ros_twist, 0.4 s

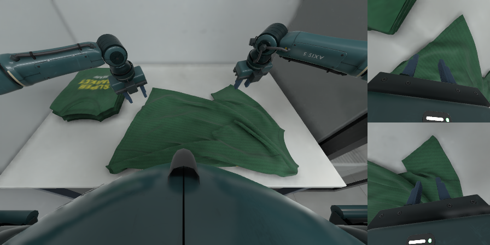R 580 -242 924, 32 -2 -95, 19 -98 8, 35. L 527 187 905, 23 -1 -97, 43 -90 11, 50. Base. Head 0 52. Camera 104 0 1279, 62 0 -79, 0 -100 0

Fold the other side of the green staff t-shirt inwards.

right_twist: {linear: {x: -0.113, y: 0.013, z: -0.003}, angular: {x: -0.05, y: 0.23, z: 0.33}}
right_gripper: {position: 0.035}
left_twist: {linear: {x: -0.147, y: 0.047, z: -0.009}, angular: {x: -0.08, y: 0.15, z: 0.69}}
left_gripper: {position: 0.050}
cmd_vel: {linear: {x: 0.000, y: 0.000}, angular: {z: 0.000}}
head: {pan: 0.00, tilt: 0.00}
